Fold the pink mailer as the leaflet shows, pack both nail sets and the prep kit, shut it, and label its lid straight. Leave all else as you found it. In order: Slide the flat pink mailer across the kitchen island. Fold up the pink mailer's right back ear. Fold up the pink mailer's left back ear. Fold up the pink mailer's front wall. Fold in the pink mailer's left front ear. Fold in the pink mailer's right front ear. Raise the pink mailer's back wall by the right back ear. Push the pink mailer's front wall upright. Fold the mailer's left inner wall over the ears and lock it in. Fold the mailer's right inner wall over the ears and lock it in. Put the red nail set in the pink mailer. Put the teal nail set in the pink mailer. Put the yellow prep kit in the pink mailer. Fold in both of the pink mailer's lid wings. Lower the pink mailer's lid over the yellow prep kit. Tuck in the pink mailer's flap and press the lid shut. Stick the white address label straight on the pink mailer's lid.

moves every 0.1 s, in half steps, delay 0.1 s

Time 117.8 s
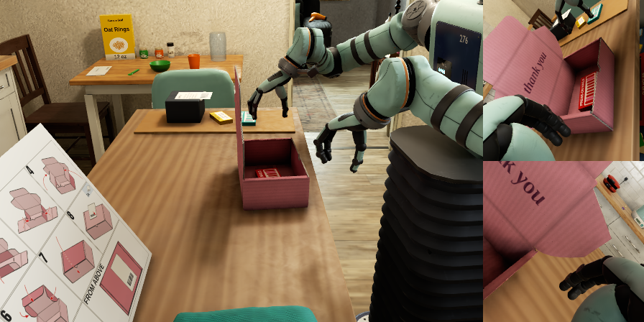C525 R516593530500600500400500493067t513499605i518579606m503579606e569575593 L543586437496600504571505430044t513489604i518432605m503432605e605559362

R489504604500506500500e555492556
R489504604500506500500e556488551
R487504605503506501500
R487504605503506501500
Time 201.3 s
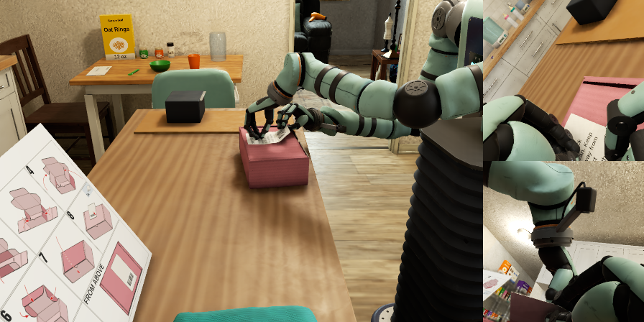C525 R525599517439531427455411500000t514535604i518544605m504543604e631615565 L509602513499600500594501467000t513464602i518457604m504455604e581563450

Rt500507497m500499500 Lt501495498
R499496498t500503499i500497499 Lt501498500i499500500m500499501
R501494497t500499500i500501500m500501500e497498509 Lt501500501i500499501m500498501
R503492497t500499500e497498511 Lt501502501i500498501
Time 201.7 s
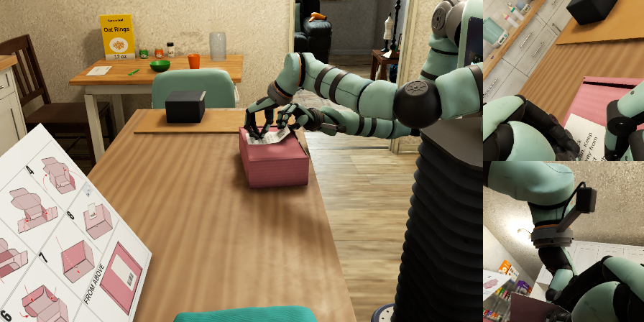C525 R525599517439531427455411500000t513534604i518545605m504543604e631615566 L509602513499600500594501467000t512463602i517457604m504455604e581563450

Rt500498500i500502500m500503500e497500505 Lt501503501i500497501
Rt501498500i500503500m500503500 Lt501504501m500498501
Rt501496500i500504500m500504500 Li500496501
Rt501489500i500509500m500510501 Lt501504502
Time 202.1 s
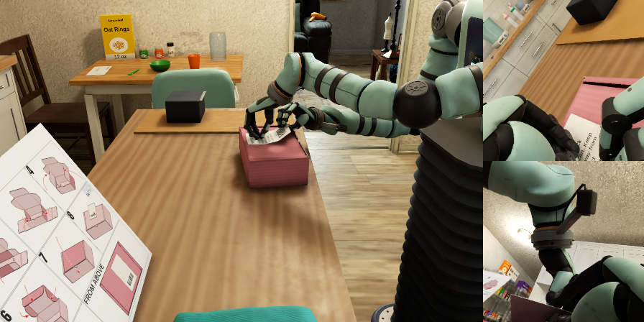C525 R525598517439531427455411500003t513532604i518548605m504546603e631615567 L509602513499600500594501466000t512464602i517456604m504455604e581563450

Rt501486500i500509500m500510501 Lt501505502m500497501
Rt501487500i500507501
Rt501490500m500504501
hold
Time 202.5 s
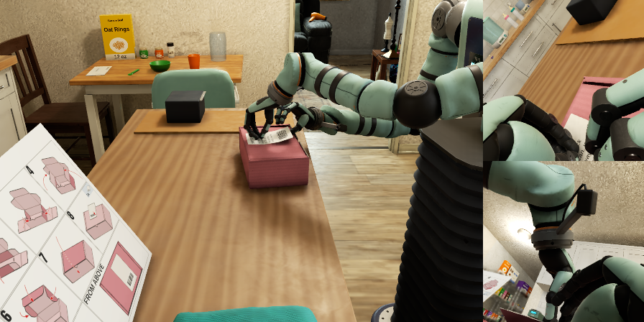C525 R525598517439531427455411500025t512519604i518557605m504556605e631615567 L509602513499600500594501466000t512464602i517456604m504454604e581563450

Ri500501500
Rt501497500
Re498498507 Lt501504501
R502498499t502498501
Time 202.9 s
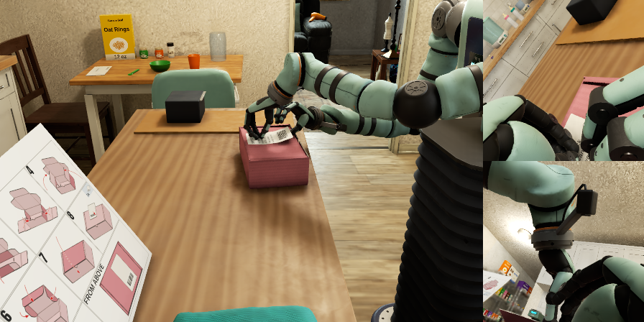C525 R525598517439531427455411500026t512518604i518558605m504557605e630615567 L509602513499600500594501466000t512464602i517456604m504454604e581563450

hold
Rt502499501 Lt501502501i500498501m500499501
Lt501499501i500500501
R502496499t502500500 Lt501498500m500500501
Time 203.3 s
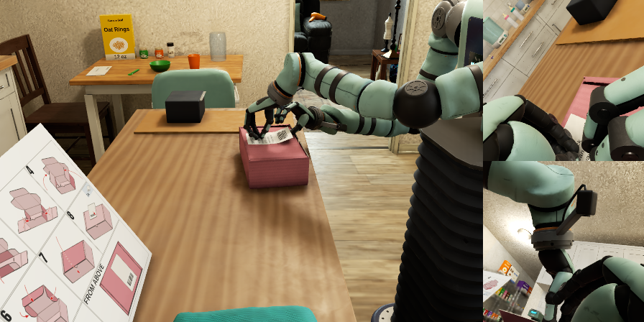C525 R525598517439531427455411500027t513518605i518558605m504557605e630614569 L509602513499600500594501466000t512464603i517456604m504454604e581563450

R504496501t501501500 Lt501499500
R513496507t499503500 Lt501501500i500499500m500499500
R521494512 Lt501502500i500498500
R523494514502500499500 Lt501503501i500497501m500498501
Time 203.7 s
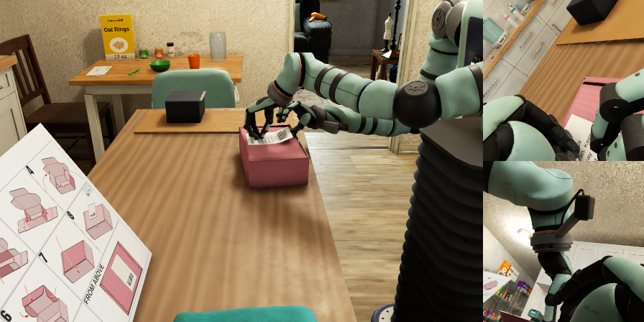C525 R528597519439531427455411500025t513520605i518558605m504557605e633615570 L509602513499600500594501466000t512464603i517456604m504454604e581563450

R521494514506498498500i500499500
R513494515513498496500t500502500 Lt501502501
R498492513525496492500
R490490509531494490500t500504499i500498499m500499500e410400680 Lt501503501
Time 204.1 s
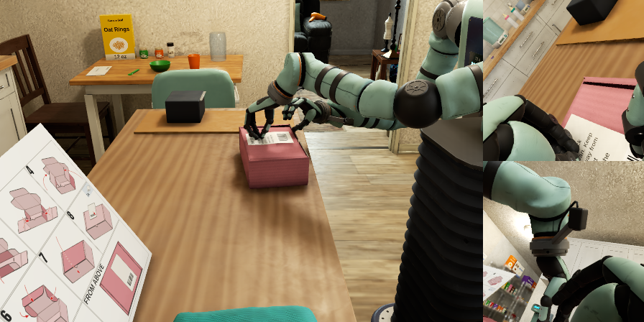C525 R530597521441538429453412492023t513521605i518557605m504557605e634613578 L509602513499600500594501466000t512464603i517456604m504454604e581563450

R490490509531494490500t499501500i500499500e380344685 L501508497499500498500
R489496518532496488500t500501500m499500500e387326634 Lt501504501i500497501
R488494521534496487500t500504499i500497500m500499500
R487496519536496487500t500501500i500499500m499500500
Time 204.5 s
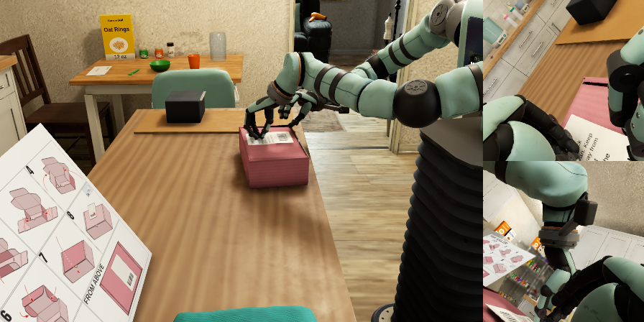C525 R528596525447558438447420471020t513523605i518556605m503556605e611585613 L509602513500600500594500466000t512465603i517456604m504454604e581563449

R487496519536496487500t500504499i500498499m500498499
R488496516534496487500t500499500i500499500m500499500 Lt501502501i500497501
R490502514530496488500t500501500 Lt501501501i500498501
R488510510522498491500t500504499i500497500m500499500
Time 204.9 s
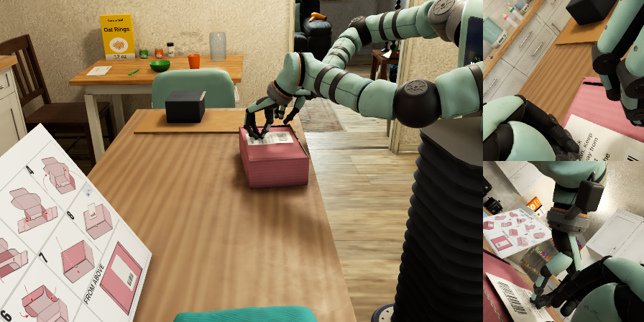C525 R525597529454576454442435451016t513525604i518554605m503555605e597556619 L509602513500600500594500466000t512465603i517456604m504454604e581563450

R487520504513498496500t501509498i500494498m500497499
R489522499t500498500i500501500m500501500 Lt501503501i500497501
R497512497m500500501e491506492
Rt499495502m500500501
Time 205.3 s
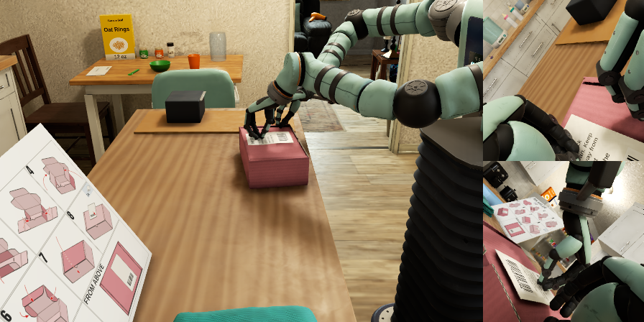C525 R523601530457581460441441445011t513529603i518551604m503554605e593551617 L509602513500600500594500466000t512465603i517456604m504454604e581563450

Rt499496501 Lt501504501
Rt499496502
Rt499495502 L510508497i501496501
Rt499494502 L530504497i501497501
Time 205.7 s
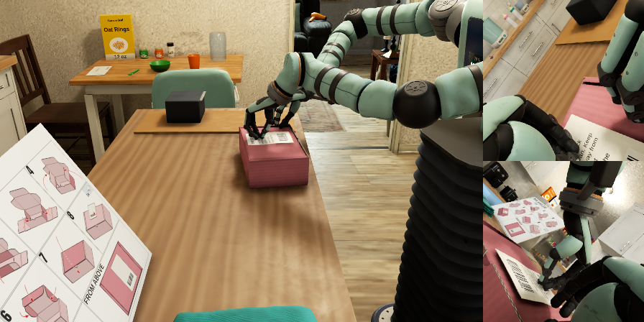C525 R523601530457581460441441445013t513528604i518554605m503554605e593550617 L510602513499600500594500466000t512465603i517455604m504453604e581563449

L548504499t501501501
Rt499493501 L555504501t501499501i500502500m500501500
Rt499492501 L557506501
L555506501t500504501i500499500m500499500
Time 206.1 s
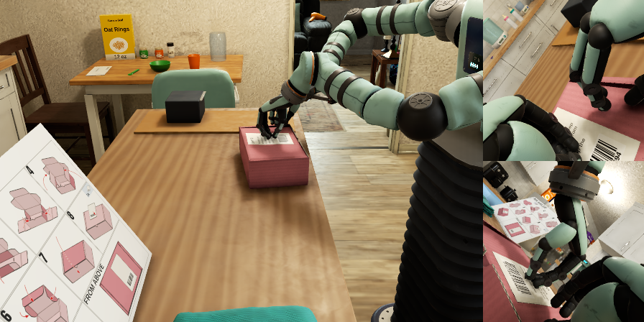C525 R523601530457581460441441445013t513528604i518554605m503554605e593550617 L519602513499600500594501467000t513465604i518453605m504453605e582567445

Rt499491501 L546504492
Rt499491501 L527502473i500497501m500498501
Rt499490501 L503502463
L474502471
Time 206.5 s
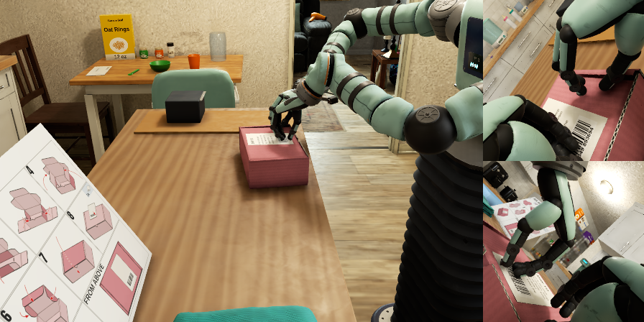C525 R523601530457581460441441445014t513527604i518554605m503554605e593550617 L526602510499600500594501466005t513469604i518451605m504452605e584572439

Rt499490502 L455502483499498498500
Rt499490502 L449502491
L448502494i500497501m499498501
R499502498 L447502492i500496501
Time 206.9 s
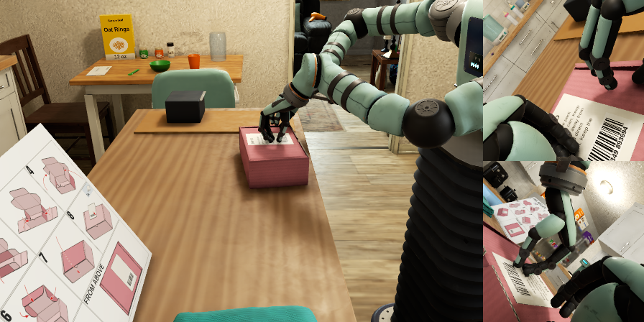C525 R523601530456581460441441445015t513526604i518554605m503554605e593550617 L517602508500600500594500467005t513471605i518454605m504453605e583569440

Rt499490502 L451502497t499499500m499497501
Rt499489502 L462502512i500495501
L475504527m500497501
Rt500489501 L485504540t499497499i500495501m500497501
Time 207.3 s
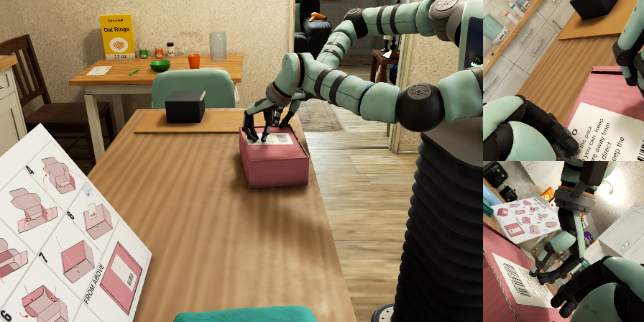C525 R523600530456581460441441445015t512526604i518554605m503554605e592550616 L508602509501600500594499467008t512472605i517452605m503452605e581564447

L499504544t501497499
L516504537t502497499
L531504526
L544506513t501500500m501498501
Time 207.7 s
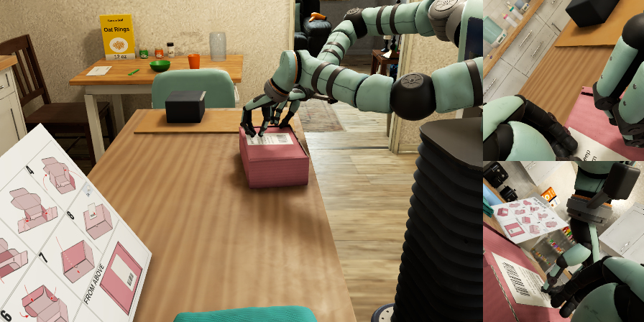C525 R523601530457581460441441445016t513525604i518554605m503554605e592550616 L509602517500600500594500467006t512469604i517450605m503451605e581561455

Rt499489502 L554506506i501499501m501499501e505526471
L558506503t500501501e505524471
R502502499 L556506503i501505500m500502500
R503500501 L549502503i500506499m500502499
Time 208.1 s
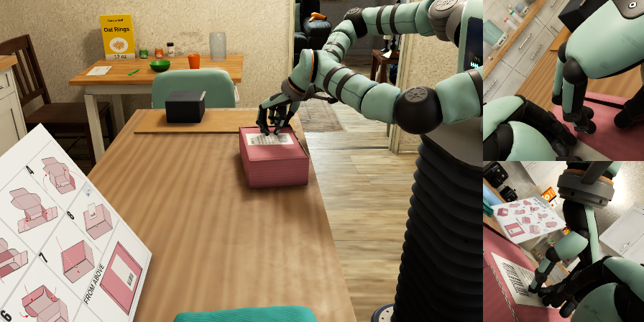C525 R523600530457581460441441445016t513525604i518554605m503554605e593549617 L521602519499600500595501467010t512470605i518446607m504450606e583567449

R504492505 L541492496t500505500i500501499m500497499
R506476511 L526472481t500510500i500493499m500490500
R512460525503496497500t499487501i500505501m500505500 L518452463t500515500i500486499m500485500
R524452549508488493500t500491499i500511500m500511500e532436528 L517444436500502500500t500518500i500483500m500484500
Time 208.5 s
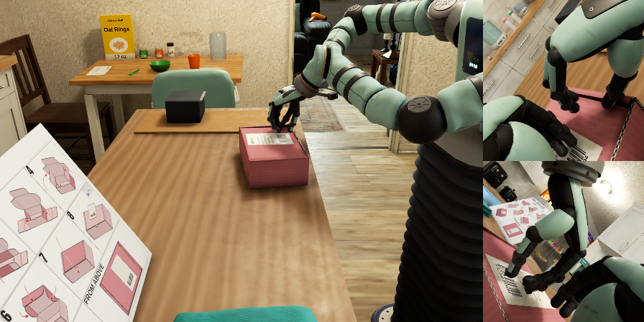C525 R524596534458582461441442444027t512515606i518555605m503555605e595544619 L526597516500600500594500467024t512479605i518442606m504442606e583569443

R531450570512484490500t500492499i500515500m500515500e549428535 L523446415500504500500m500488500
R534452580513480488500t500493499i500515500m500515500 L529454407499508498500
R531456578512480486500 L532464404499512498500
R525464566511484488500e547488523 L532466404499514498500
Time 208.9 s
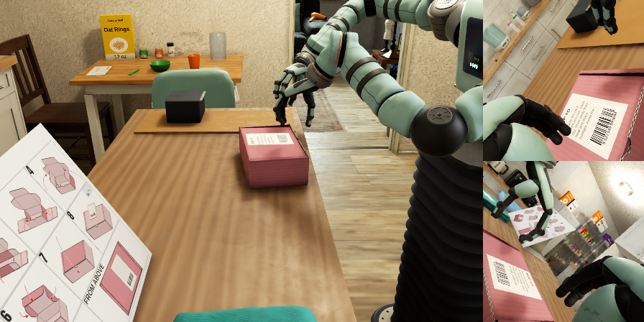C525 R530588548468587463444451433051t512507605i518570606m503570606e604534625 L531588499499600500593501463048t512491605i518430606m504430606e584569430

R516474545510490493500e530492514 L534468401497516499500
R509486520 L534468401499516498500
L528470418499512498500
L517484455499506498500
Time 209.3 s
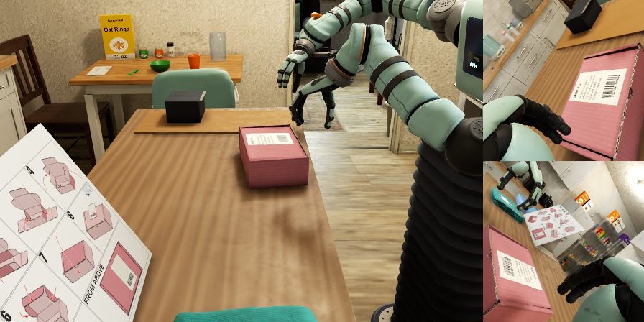C525 R532583557475591466446458427056t512505605i518573606m503573605e612531629 L538582479499600500588501453049t512492605i518430606m504430606e590568410

L506494486
hold
hold
hold
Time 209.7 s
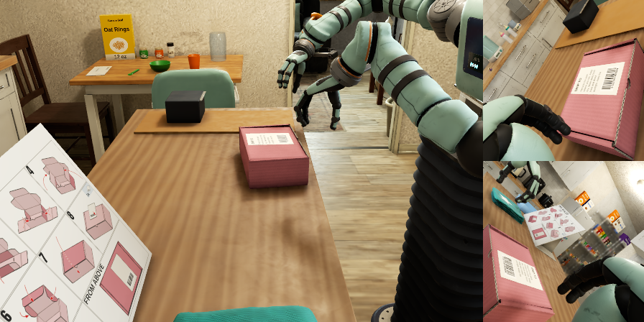C525 R532584557475591466446458427056t512505605i518573606m503573605e612531629 L540581476500600500587500451049t512492605i518430606m504430606e592567405

hold
hold
hold
hold
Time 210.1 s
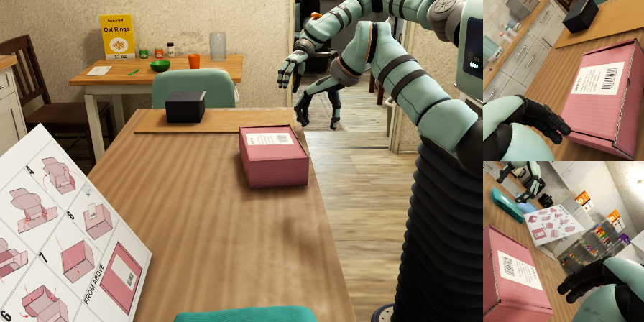C525 R532583557475591466446458427056t512505605i518573606m503573605e612531629 L540581476500600500587500451049t512492605i518430606m504430606e592567405

hold
hold
hold
hold
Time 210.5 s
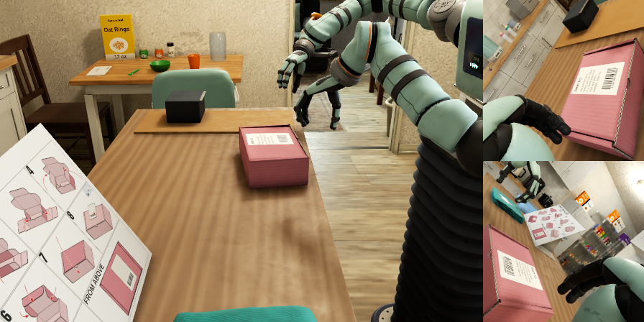C525 R532584557475591466446458427056t512505605i518573606m503573605e612531629 L540581476500600500587500451049t512492605i518430606m504430606e592567405

hold
hold
hold
hold
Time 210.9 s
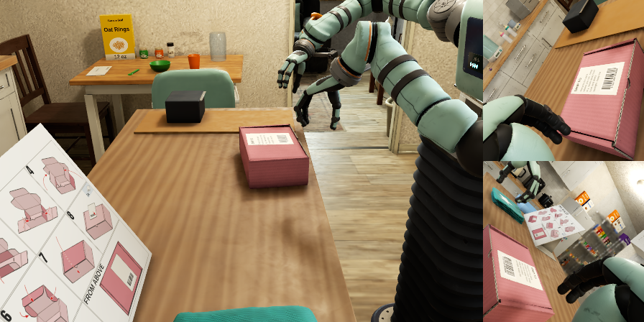C525 R532584557475591466446458427056t512505605i518573606m503573605e612531629 L540581476500600500587500451049t512492605i518430606m504430606e592567405

done
